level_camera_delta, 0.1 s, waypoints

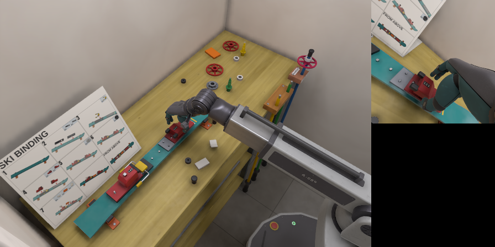R -33 921 710, 0 100 0, -78 0 62, 58, tips 15 9 122, 24 82 123, 6 83 123, -8 28 68, -17 31 59. Base. Camera 1019, 0 79 61, 100 0 0

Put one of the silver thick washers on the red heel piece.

R508478500500497500501t500501500i500502500m500502500r499502507l500501507 B500501500
